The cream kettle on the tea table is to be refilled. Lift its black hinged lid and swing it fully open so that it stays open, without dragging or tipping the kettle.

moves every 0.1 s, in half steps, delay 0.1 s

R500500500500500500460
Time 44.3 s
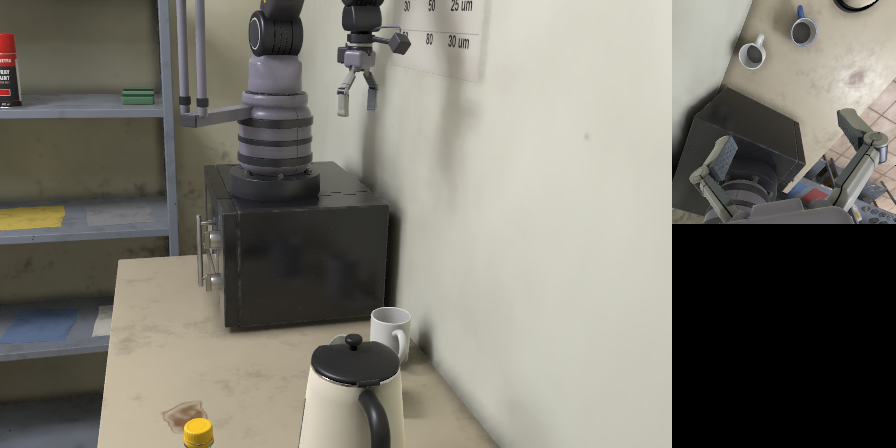C517 R511532529500600500450500413092

R499504492500498500460
R498512478498496500460
R495526452496492500460
R495542424494486501460
R493552410492482501460
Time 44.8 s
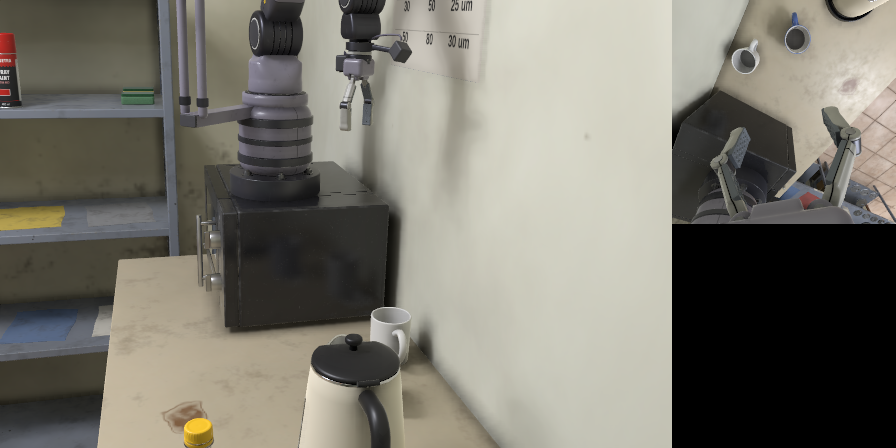C517 R511535523500600498453498412071

R493554406490480501461
R493558406488478501500
R493560408488478501500
R493560410488478501500
R493562412488476501500
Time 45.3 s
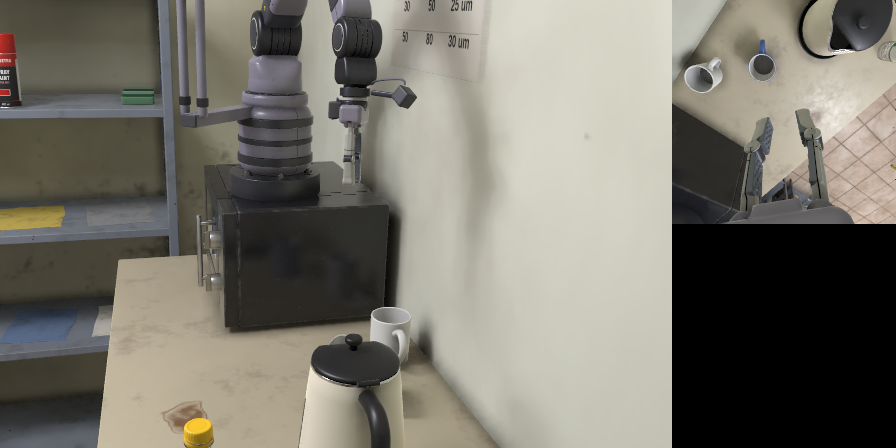C517 R508552495500599489473489404023

R496564414488474501500
R496568416486470501500
R498572422484468502500
R501574430484468502500
R500570442484470502500
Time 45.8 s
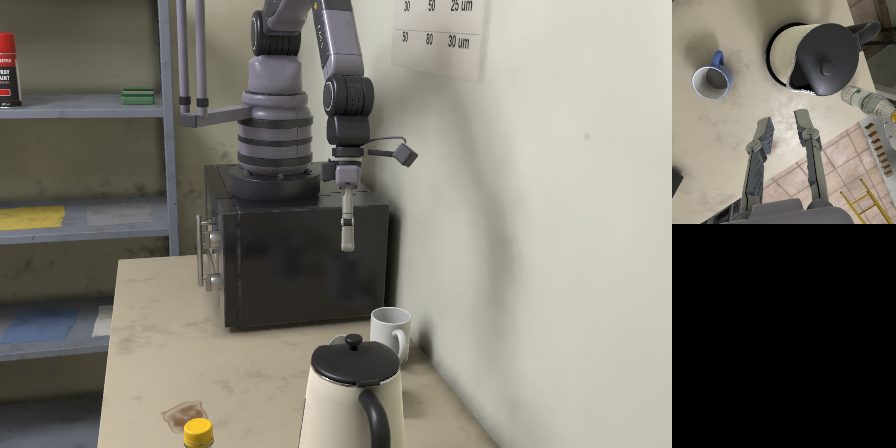C517 R507571472503597477500477403023

R502562458486472501500
R503544472488478501500
R503528486492486501500
R501514494496492500500
hold
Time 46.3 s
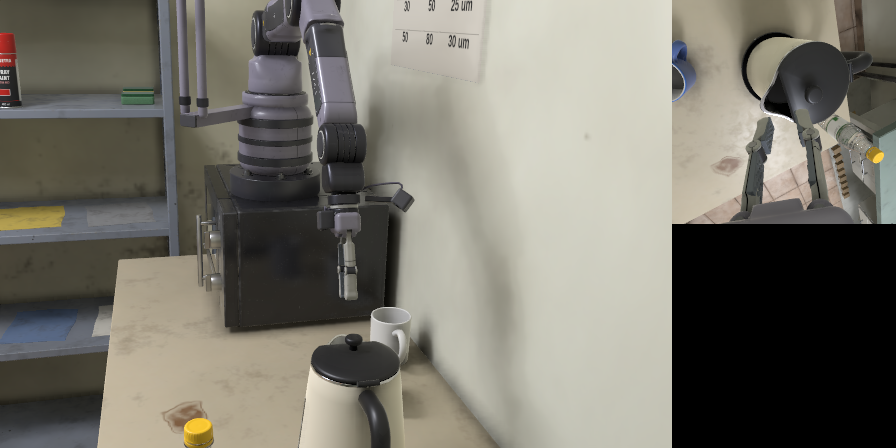C517 R507584464507595469520468407023

hold
R500502500
R499518494
R499538488500498500500
R499548486
R500548484
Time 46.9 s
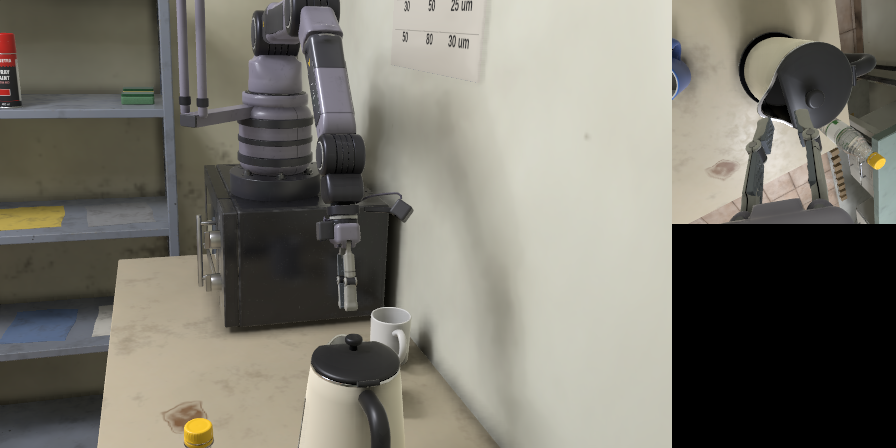C517 R507587463507595468521468408023

R503538488
R503524494
R502510496
hold
hold
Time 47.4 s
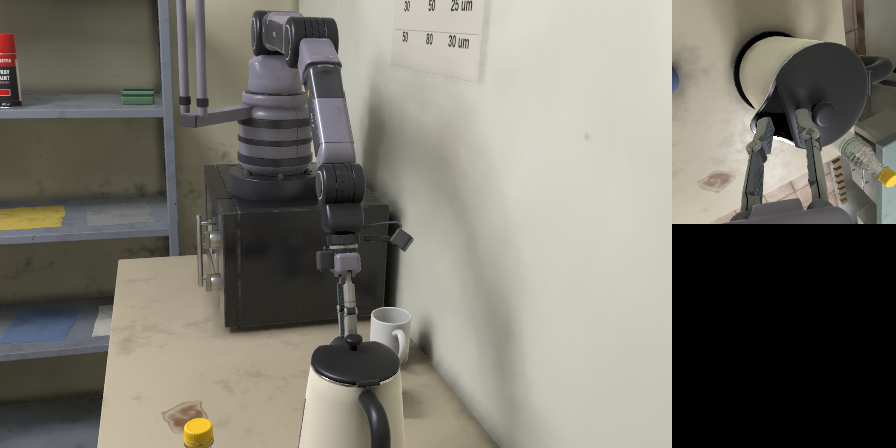C517 R508597459508595468522467408023

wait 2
R500498496
R500496496
R500492496498500500500
R501484494494500499500
R503478492492500499500
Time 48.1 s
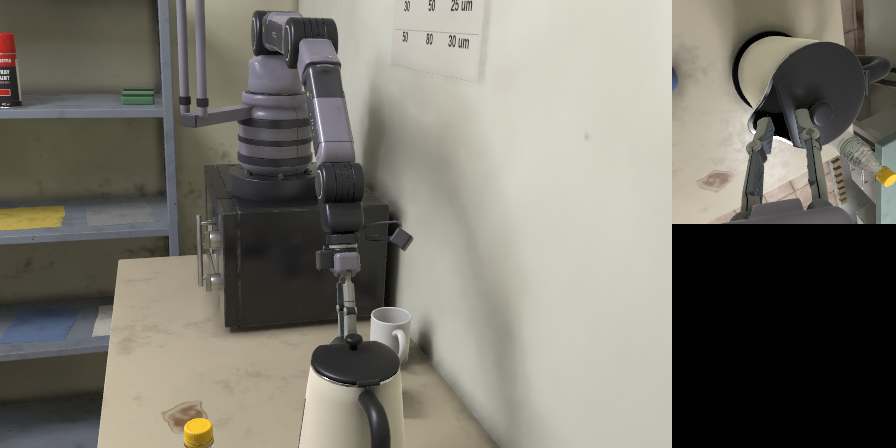C517 R507596459508594468522467408022

R503472486492500499500
R504466482490500497500
R506464477488500497500
R507464473488500497500
R509470469488500497500
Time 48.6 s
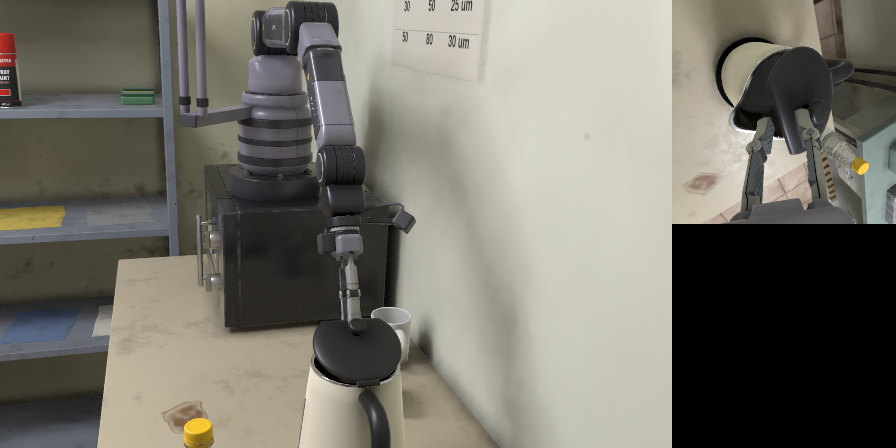C517 R508589455509591460521459411023

R509470465488500497500
R508468463490500497500
R510464461490500497500
R508470463488500497500
R509480467490500497500
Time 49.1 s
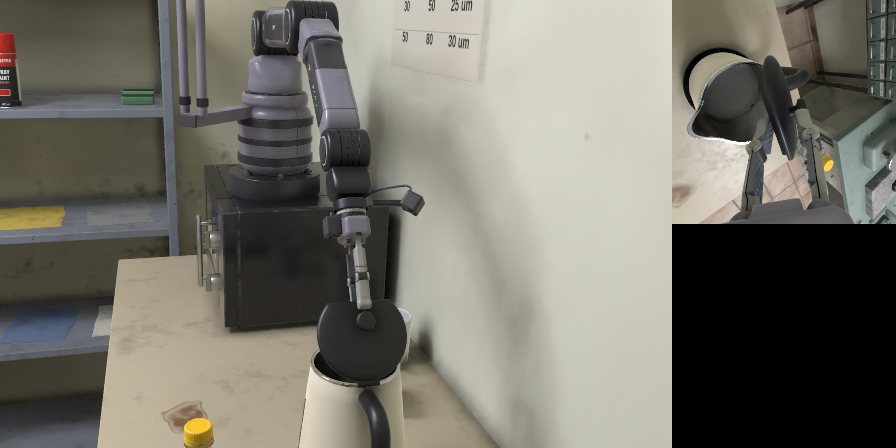C517 R511580446512586450520449416023

R507486471492500497500
R506490477494500499500
R503496486496500498500
R503498492
R502500496498500500500
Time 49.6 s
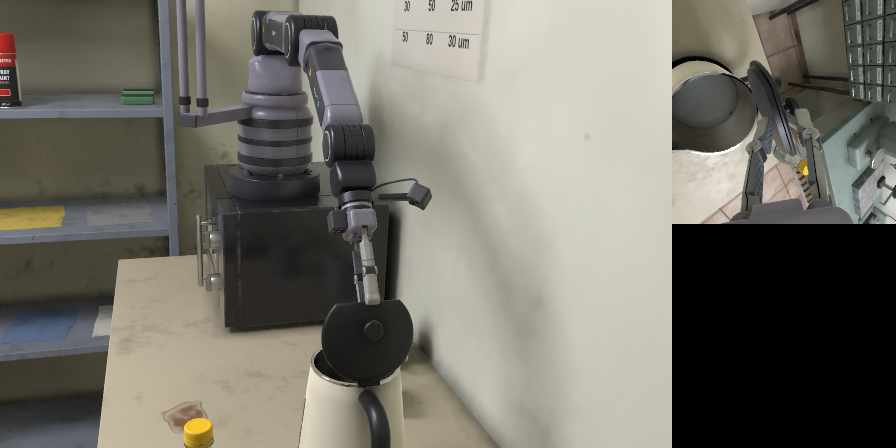C517 R513575437513581443519442421023

hold
hold
hold
R498488502500500500521
R497472508
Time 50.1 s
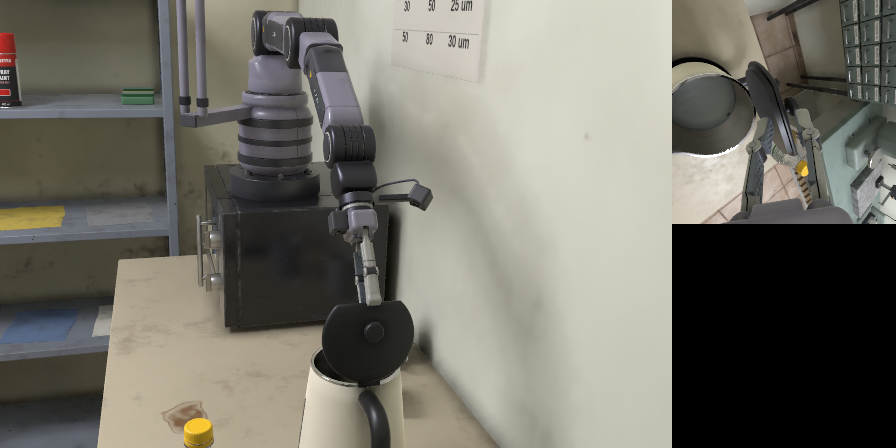C517 R513575437513581443519441421023

R495446515
R494424521
R494416523
R494420523
R496442517
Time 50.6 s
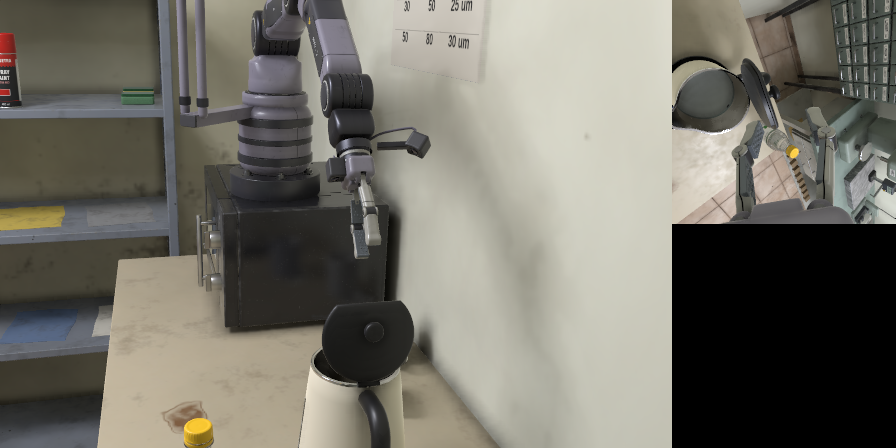C517 R511557442514581443519441421044

R497464510
R499484506
hold
hold
hold
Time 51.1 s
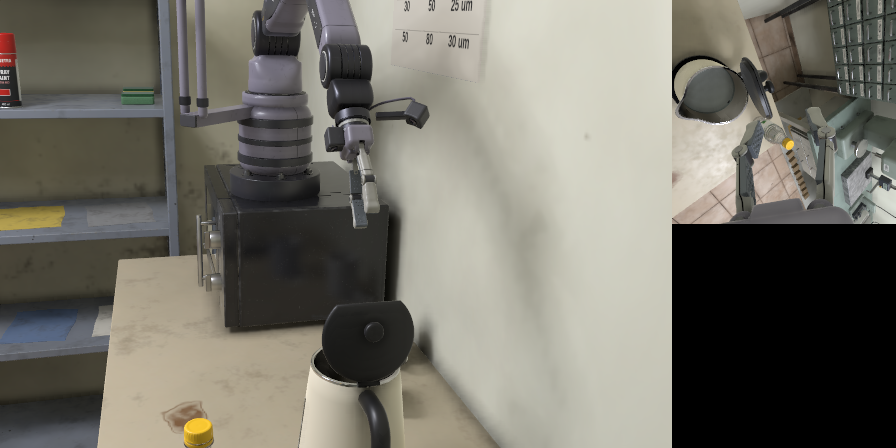C517 R511550444513581443519441421044

hold
hold
hold
hold
hold
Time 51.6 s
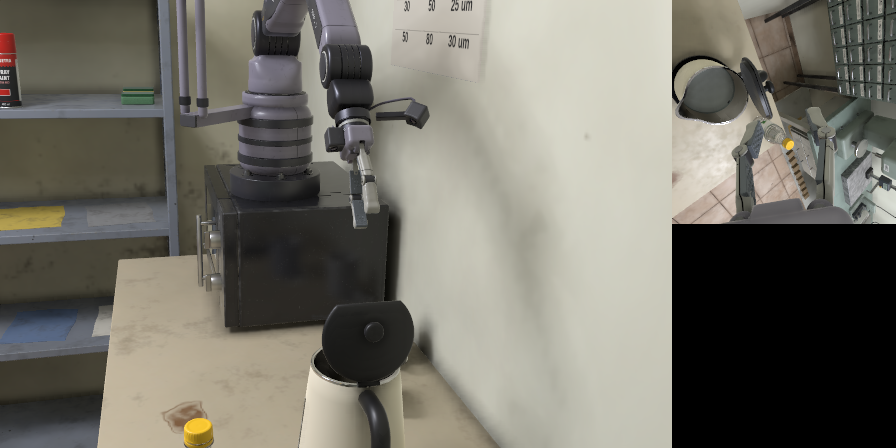C517 R511550444513581443519441421044

hold
hold
hold
hold
hold
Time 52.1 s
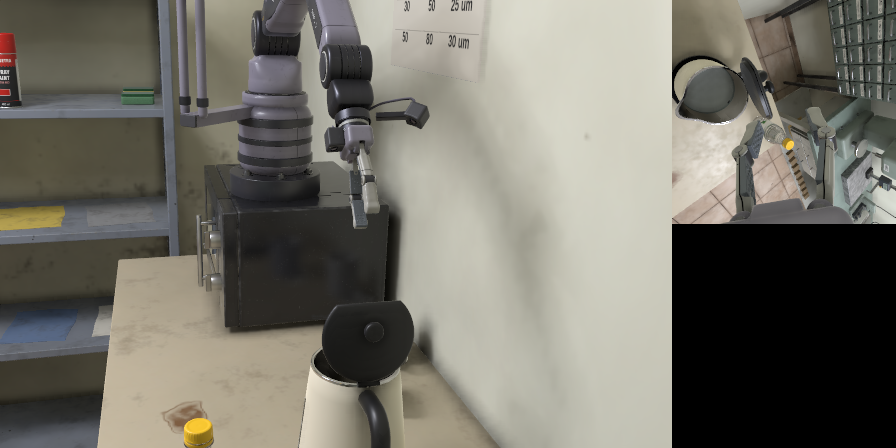C517 R511550444513581443519441421044

done
